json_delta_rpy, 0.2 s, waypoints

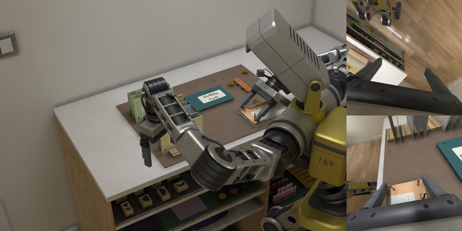R 340 -194 43, 33 71 -62, 91 -41 1, 88. L 323 360 245, 0 0 -100, 0 100 0, 110. Base. Camera -407 1191 1172, 51 -63 -59, -80 -60 -5

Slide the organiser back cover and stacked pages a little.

{"right": {"position": {"x": -0.1, "y": 0.7, "z": 0.1}, "rotation": {"roll": 0.2, "pitch": 0.6, "yaw": -0.1}, "grip": 0.55}, "left": {"position": {"x": 0.3, "y": -0.3, "z": -0.2}}}
